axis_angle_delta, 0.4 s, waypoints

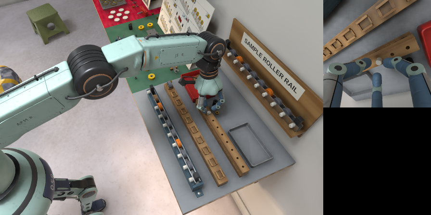R 681 -5 88, 0 -19 -98, 89 44 -9, 25, tips 0 -20 147, 17 10 147, -18 10 147. Base. Camera 363 -402 778, 19 55 -81, 92 -39 -5

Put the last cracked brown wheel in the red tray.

position: -3.6 3.4 1.8; rotation: -0.19 -0.29 -0.94 14.9; gripper: 2.5; thumb: 0.0 -0.1 0.0; index: 0.1 0.1 0.0; middle: 0.0 0.0 0.0
